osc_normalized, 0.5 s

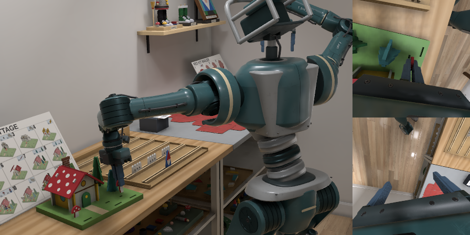R 361 -328 1257, 1 0 -100, 58 82 0, 110. L 296 446 869, -15 -6 -99, -92 -36 16, 5. Base. Camera -1140 1046 1510, 83 -49 -26, -51 -86 -3

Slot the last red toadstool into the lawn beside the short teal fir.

[0.000, 0.000, 0.000, 0.000, 0.000, 0.000, -1.00, 0.005, 0.007, -0.060, -0.013, 0.004, 0.000, 0.99, 0.000, 0.000, 0.000]
